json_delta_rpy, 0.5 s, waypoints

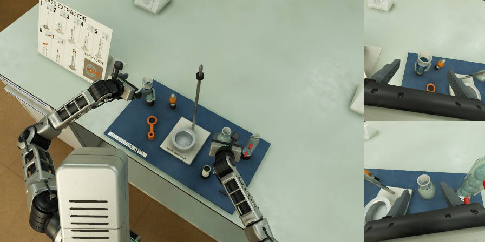R 617 -68 125, 76 26 -60, 33 -94 0, 72. L 587 330 226, 76 -7 -65, -10 -100 0, 110. Camera 81 -161 1193, 42 23 -88, 53 -85 3

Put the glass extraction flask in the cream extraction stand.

{"right": {"position": {"x": 47.7, "y": 16.3, "z": -39.5}}}
